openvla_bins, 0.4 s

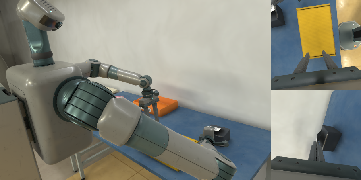R 444 229 1198, 45 -20 87, 5 98 19, 0. L 110 199 1271, 20 96 21, -72 29 -63, 57. Base. Camera 751, -11 -95 -31

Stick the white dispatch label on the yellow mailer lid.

127 127 128 128 128 128 1 128 128 128 128 128 128 114 128 128 128
